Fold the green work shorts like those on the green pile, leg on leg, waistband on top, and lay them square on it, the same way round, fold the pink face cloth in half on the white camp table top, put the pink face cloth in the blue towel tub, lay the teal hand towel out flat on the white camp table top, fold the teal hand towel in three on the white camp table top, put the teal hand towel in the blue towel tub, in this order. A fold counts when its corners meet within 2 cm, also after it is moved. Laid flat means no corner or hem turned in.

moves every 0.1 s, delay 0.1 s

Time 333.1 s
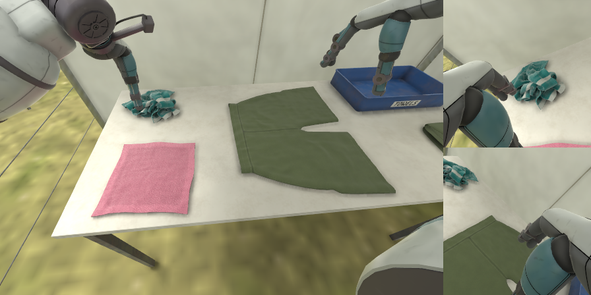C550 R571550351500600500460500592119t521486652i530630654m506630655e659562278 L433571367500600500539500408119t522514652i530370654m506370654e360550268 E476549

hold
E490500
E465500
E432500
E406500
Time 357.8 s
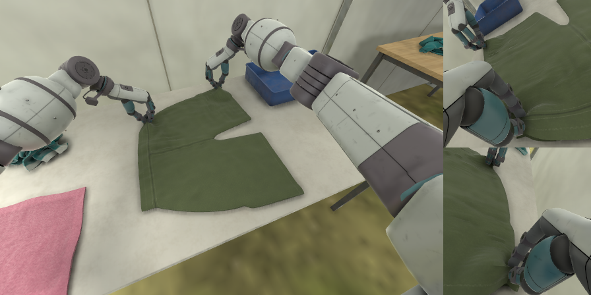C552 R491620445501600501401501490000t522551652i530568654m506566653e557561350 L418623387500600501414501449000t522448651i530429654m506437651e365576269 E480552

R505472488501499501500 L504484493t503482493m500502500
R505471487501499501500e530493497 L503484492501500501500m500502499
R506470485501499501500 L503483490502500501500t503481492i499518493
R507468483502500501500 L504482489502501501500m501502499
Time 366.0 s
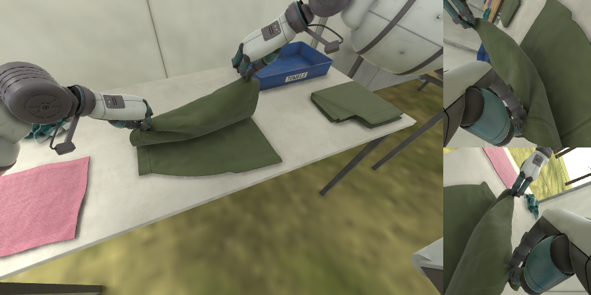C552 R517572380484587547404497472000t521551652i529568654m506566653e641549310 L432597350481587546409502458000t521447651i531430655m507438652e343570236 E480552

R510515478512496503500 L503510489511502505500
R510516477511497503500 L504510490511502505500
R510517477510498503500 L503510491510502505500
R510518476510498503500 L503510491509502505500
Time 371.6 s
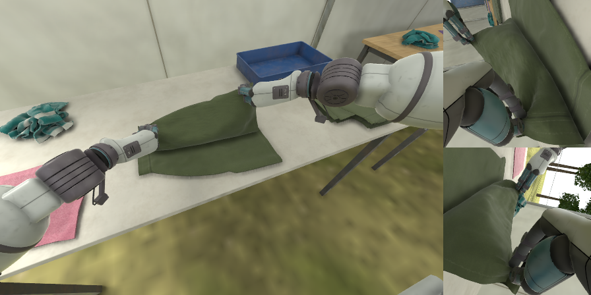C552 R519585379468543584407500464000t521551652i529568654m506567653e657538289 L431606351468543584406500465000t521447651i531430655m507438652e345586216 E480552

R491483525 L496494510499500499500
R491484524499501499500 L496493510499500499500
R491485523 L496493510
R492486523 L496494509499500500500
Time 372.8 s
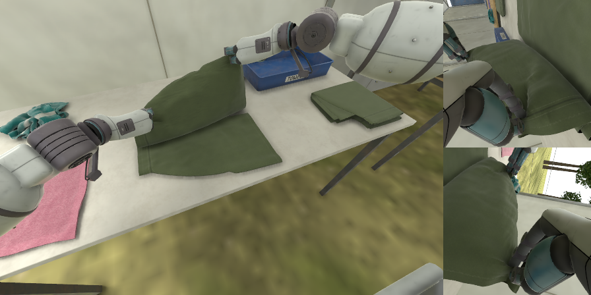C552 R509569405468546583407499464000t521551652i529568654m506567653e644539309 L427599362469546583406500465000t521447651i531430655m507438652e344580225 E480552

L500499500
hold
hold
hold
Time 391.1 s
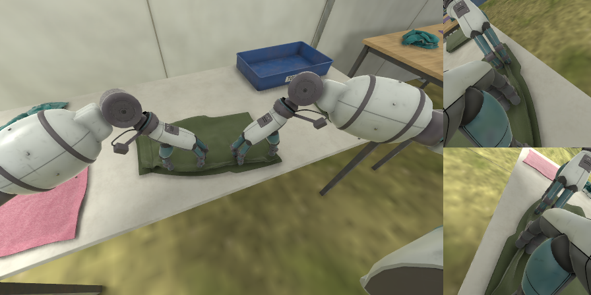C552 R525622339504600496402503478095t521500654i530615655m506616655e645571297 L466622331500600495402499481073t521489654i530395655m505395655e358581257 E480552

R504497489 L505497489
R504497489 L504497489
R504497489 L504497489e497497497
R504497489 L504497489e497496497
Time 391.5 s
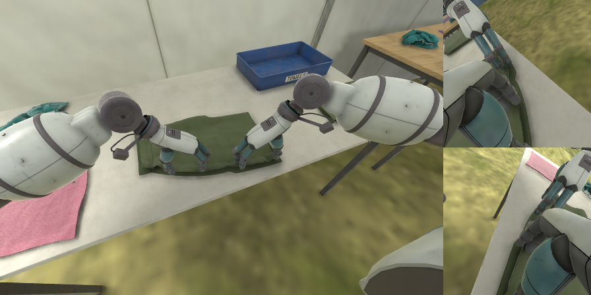C552 R526621334504600496402503478102t521496654i530619655m506619655e648567295 L468621326500600495402499481073t521489654i530395655m505395655e357581256 E480552

R504496490 L504496490
R504495490 L504496490
R504494491 L503495492
R503493492 L503494492
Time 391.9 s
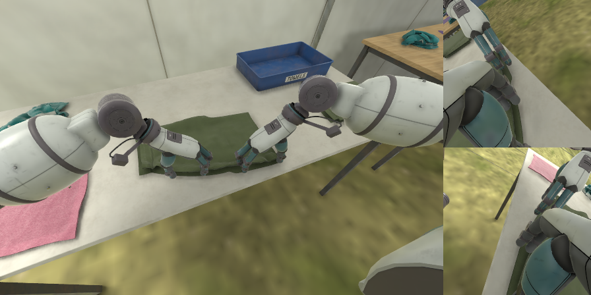C552 R528620330504600496402503478102t521496654i530619655m506619655e651563292 L470619322500600495402499481073t521489654i530395655m505395655e356580254 E480552

R503492493 L503492492
R503490494 L503490493
R502489493 L503488494
R502488493 L502488494
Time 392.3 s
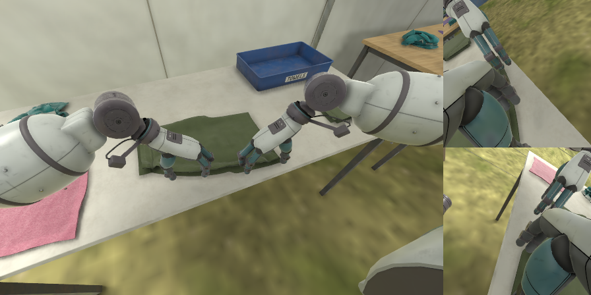C552 R530616327504600496402503478102t521496654i530619655m506619655e653559291 L471616319500600495402499481073t521489654i530395655m505395655e355579254 E480552

R502488495 L502489494
R502489496 L502489495
R502490496 L502490496
R502492496 L501492497
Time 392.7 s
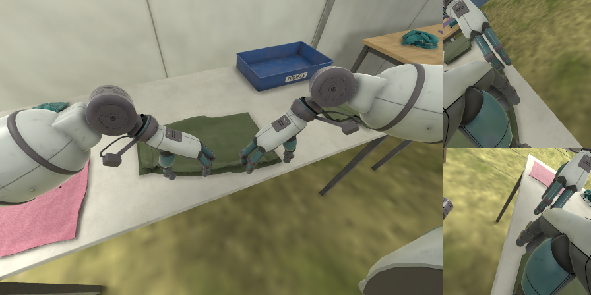C552 R530611324504600496402503478102t521496654i530619655m506619655e655555289 L472611317500600495402499481073t521489654i530395655m505395655e355577255 E480552

R501496498
hold
hold
L500500500
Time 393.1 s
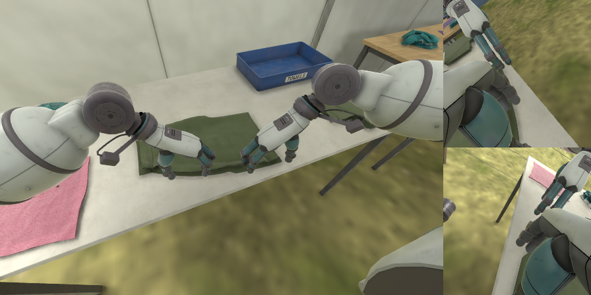C552 R531609323504600496402503478102t521496654i530619655m506619655e655553289 L472609316500600494402499481073t521489654i530395655m505395655e355576255 E480552

hold
B500499500
B500495500
R500500500 B501490500
B501484501
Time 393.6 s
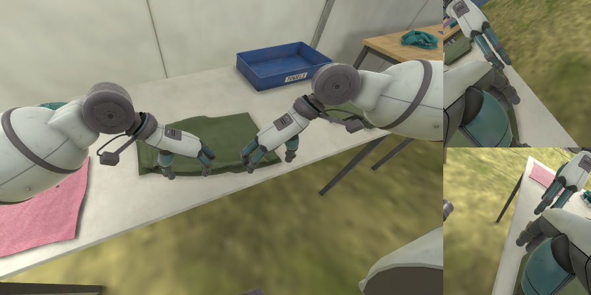C552 R531609324504600496402503478102t521496654i530619655m506619655e656553289 L472609316500600494402499481073t521489654i530395655m505395655e355576255 E480552

R502501501500500500500 B501478501
R501500501 B502473501
B502470501
B502467501
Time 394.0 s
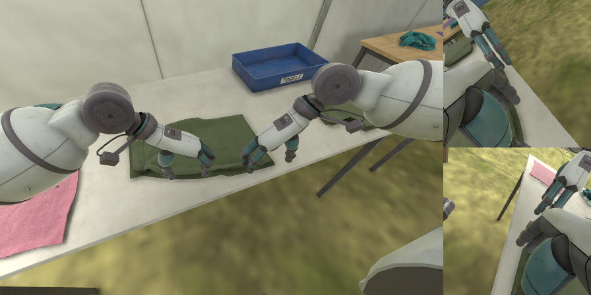C552 R531609324504600496402503478102t521496654i530619655m506619655e655553289 L472609316500600494402499481073t521489654i530395655m505395655e355576255 E480552

B502465501
B502464502
B502464502
B502464501
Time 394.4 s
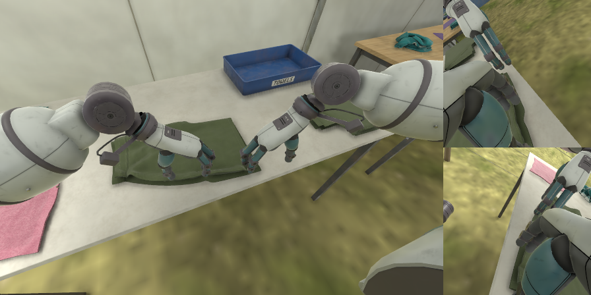C552 R531609324504600496402503478102t521496654i530619655m506619655e655553289 L472609316500600494402499481073t521489654i530395655m505395655e355576255 E480552

B502466501
B502469501
B502473501
B501478501
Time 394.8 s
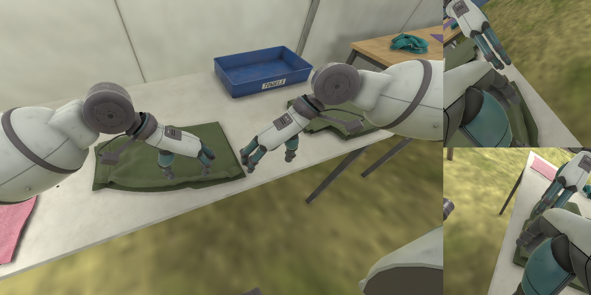C552 R530609323504600496402503478102t521496654i530619655m506619655e655553289 L472609316500600494402499481073t521489654i530395655m505395655e354576255 E480552

B501483501
R499500499 B501488500
hold
hold
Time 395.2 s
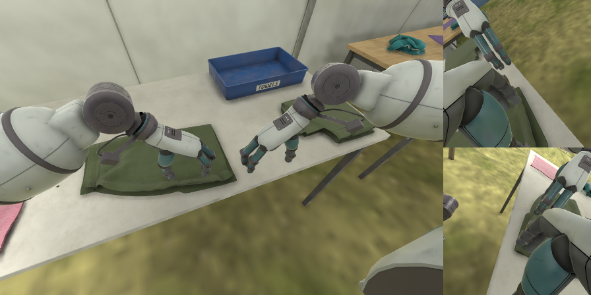C552 R530609324504600496402503478102t521496654i530619655m506619655e655553289 L472609316500600494402499481073t521489654i530395655m505395655e354576255 E480552

hold
hold
hold
hold
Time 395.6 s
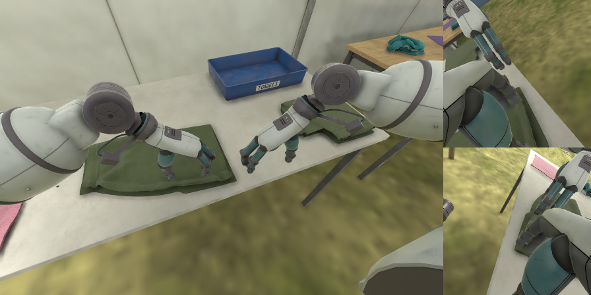C552 R531609324504600496402503478102t521496654i530619655m506619655e656553289 L472609316500600494402499481073t521489654i530395655m505395655e355576255 E480552

E503500
E521500
E548500
E571500
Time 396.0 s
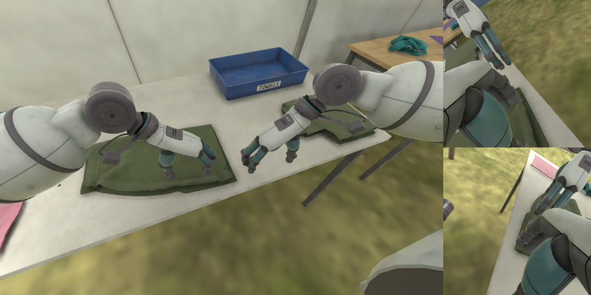C552 R532609323504600496402503480102t521496654i530619655m506619655e656553286 L474609316500600494401499483073t521489654i530395655m505395655e355576257 E481552

E575500
E556500
hold
hold
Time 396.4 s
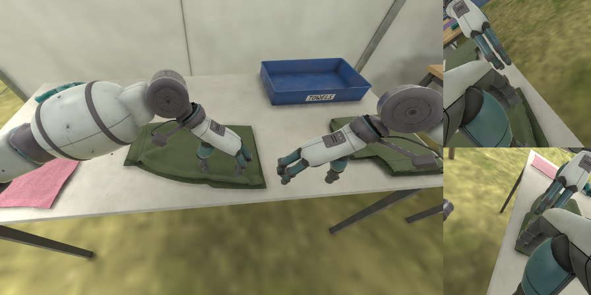C552 R557609309503600495400503508102t521496654i530619655m506619655e665553238 L498609319498600495401499512073t521489654i530395655m505395655e368576296 E497552

hold
hold
hold
hold
L491494504m500501500
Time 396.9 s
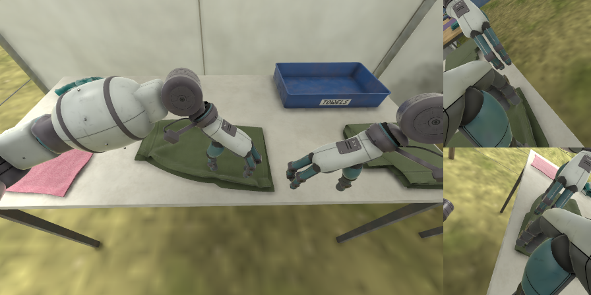C552 R560609306502600495401503513102t521496654i530619655m506619655e665553231 L502609319498600495401499516073t521489654i530395655m505395655e371576301 E500552

L482488508501499500500t500498500i500501500
L476484511t500493500i500504500m500503500
L473484512501498500500t500498500i500502500
L470482514501498500500t500498500i500502500
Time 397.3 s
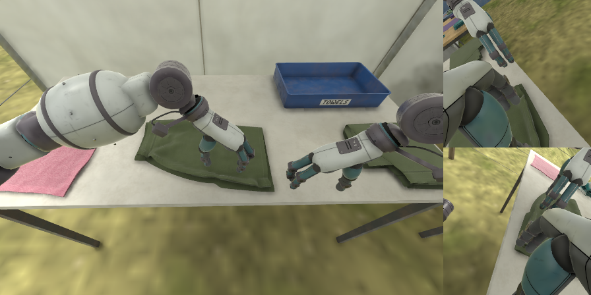C552 R560609306502600495401503513102t521496654i530619655m506619655e665553231 L496605322498600496401499515071t522487654i530396655m506396655e366573299 E500552

L468482516501498500500t500494499i500504499m500504499
L466482518501498500500t500501500i500500499m500501500
L464484520501498500500t500496500i500503500m500502500e479484484
L463486521501498500500t500502500i500500501e479484483
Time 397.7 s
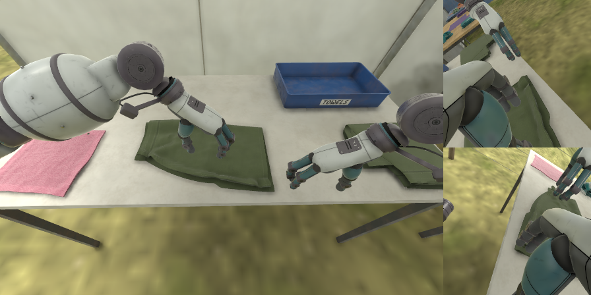C552 R560609306502600495401503513102t521496654i530619655m506619655e665553231 L482597329499600498401499512062t522482653i530400654m506400654e357568292 E500552

L462488523501498500500t500499500i500502501m500502500
L461491525501498500500t500498500i500502500m500501500
L460495526501498500500t500494500i500504500m500502500
L461498527499498500500t500498500i500502500m500503500
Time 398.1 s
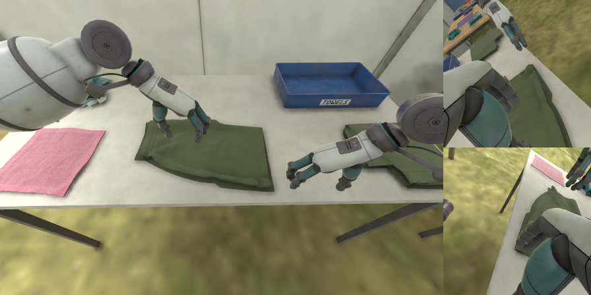C552 R560609306502600495401503513102t521496654i530619655m506619655e665553231 L466592338500600499400500509061t522483653i530401655m506401654e349563285 E500552

L460500528498498501500t500496500i500504500
L461501530497498501500t499500500i500502500m500501500e495493496
L462502531497498501500t500498500i500503500m500503500
L463502532497498501500t500497500i500503500m500502500
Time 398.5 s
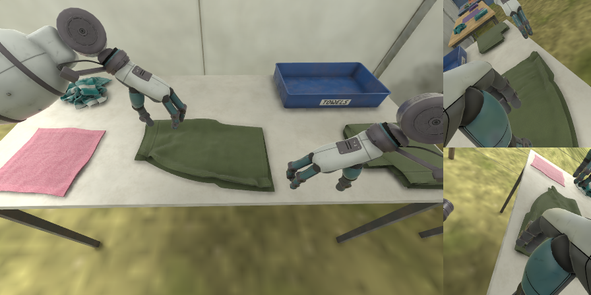C552 R560609306502600495401503513102t521496654i530619655m506619655e665553231 L449592350500600496400501506054t522479653i530405655m506403654e346561281 E500552

L464503531497498501500t500499500m500501500
L465505531497498501500t500498500m500503500
L467506531498498501500t500496499i500504499m500502499
L470507530498498501500t500499500i500501500m500501500
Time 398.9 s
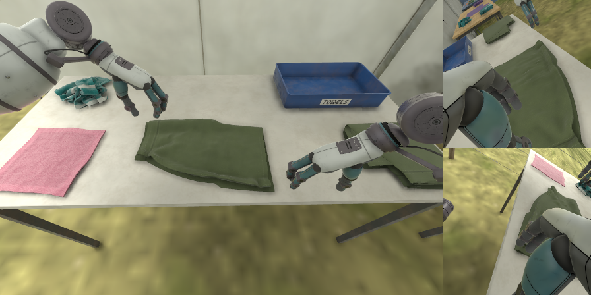C552 R560609306502600495401503513102t521496654i530619655m506619655e665553231 L434593364500600491400501503050t522477653i530408655m506405654e347560282 E500552

L472508529498498501500t500498500i500502500m500503500e507497510
L474509527498498501500t500498500i500502500m500501500
L476508525498499501500t500492499i500506499m500503500
L480509522499499501500t500498500i500501500
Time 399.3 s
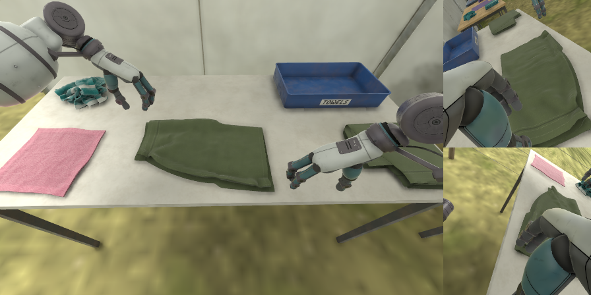C552 R560609306503600495401503513102t521496654i530619655m506619655e665553231 L421596376501599488400501500045t522474653i530410655m506409654e350560287 E500552

L483508519499499501500t500498500i500502500m500501500
L490505511t500503500i500498500m500501500
Lt500502500
Li500498500
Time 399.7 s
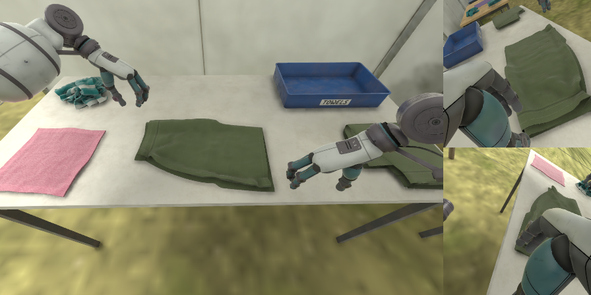C552 R560609306503600495401503513102t521496654i530619655m506619655e665553231 L414599383501599485400501499039t522471653i530413654m506410654e354561291 E500552

hold
R499500500i500499500m500499500 L500500499
R496500502t500499500i499500500m500500499 L501500494501500500500
R492500504500499500500t500504501i500497501m500498500 L501501487
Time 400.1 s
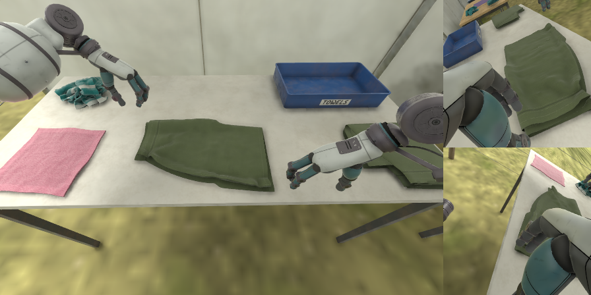C552 R560609306502600495401503513102t521496654i530619655m506619655e665553231 L414599383500599486400500499041t521473653i530411654m506410654e354561291 E500552

R489500505501498500500t500499500i500499500m500499500 L501501482502500500500
R487500505501498500500t500502499i500496499m500496500 L502502480
R486500506501498500500i500498499m500496500 L502502479502500500500e486498482
R486501506501498501500t500503499i500496500m500495500 L503504478502500500500e485497480
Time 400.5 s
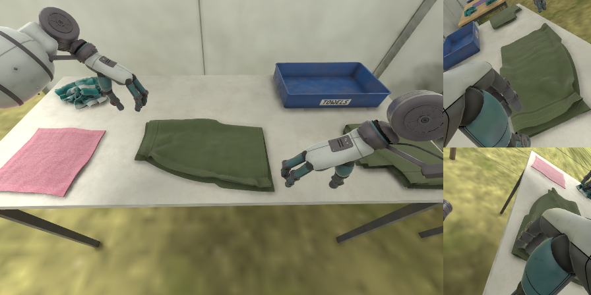C552 R556609308502600496401503511099t521497654i530617655m506617654e663560235 L414599377500599488400500499041t521473653i530411654m506411654e349561285 E500552

R486501507501498501500t500504500i500496500m500496500 L503505477502500500500
R486500507501498500500t500506500i500494500m500495500 L502506477502500499500
R485500507501498500500t500506500i500495500m500495500 L502507478502500499500
R486501506501497501500t500505500i500495500m500495500 L502509479502500500500
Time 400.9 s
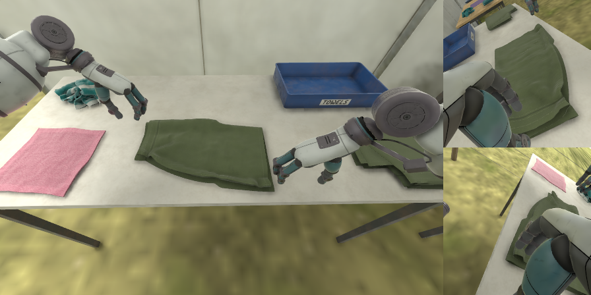C552 R549609311502600497400502507087t521503653i530610654m506610654e658571244 L416602366500600492400500499041t521473653i530411654m506411654e341561274 E500552

R487502507501497501500t500505500i500495500m500496500 L502510480502500500500
R488502507501497500500t500505500i500495500m500495500 L502510481502500500500
R489502507501498500500t500505500i500495500m500495500 L502511482503500499500
R490502506501498501500t500505500i500495500m500495500 L502511484503500499500
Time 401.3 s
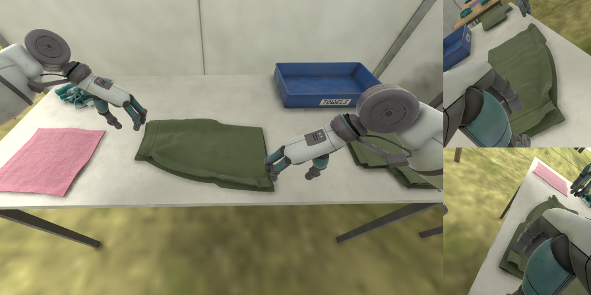C552 R544610314501600498400501503077t521508653i530605654m506606654e655576248 L416606359499600495400499499041t521473653i530411654m506411654e338561268 E500552

R491503505501497501500t500505500i500495500m500495500 L502511487502500500500
R492504505t500505500i500495500m500495500 L502511489502500500500
R494505506t500505500i500495500m500495500 L502513491
R495507505500499500500t500505500i500495500m500495500 L501513492501500500500e496498492
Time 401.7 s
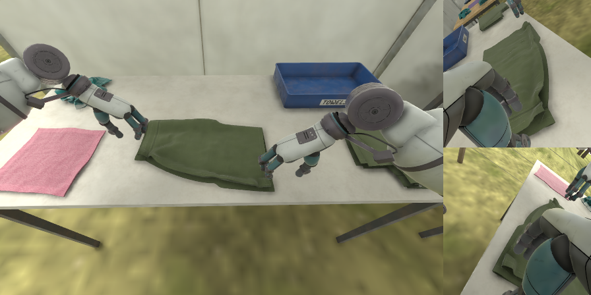C552 R540611316500600500400500500065t521514653i530599654m506599655e652580253 L417610353499600499400499499041t521473653i530411654m506411654e335560261 E500552

R496511505t500504500i500495500m500495500 L501514494e497498494
R497514504t500504500i500495500m500495500 L501515495
R497516503t500504500i500496500m500496500 L501515496
R497516503t500504500i500496500m500496500 L501514496
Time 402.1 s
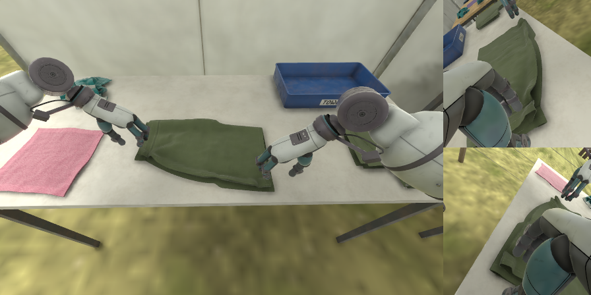C552 R538616318500600500400500499054t521519653i530593654m506593654e650583254 L418616350499600500400499499041t521473653i530411654m506411654e334560259 E500552

R498514503t500504500 L501512498
R499512502t500504500 L501510499
R500507500t500504500 L500507499
Rt500501500i500499500m500499500
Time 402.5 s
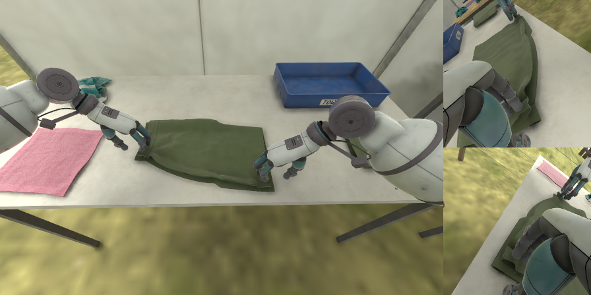C552 R537622319500600499400500499046t521523653i530589654m506589654e649586254 L418622349499600500400499499041t521473653i530411654m506411654e334562258 E500552

R500500500t501506499i500495499m500497499
Rt500502500i500499500m500499500
Rt500504500i500498500m500499500
Rt500499501i500503501m500502501
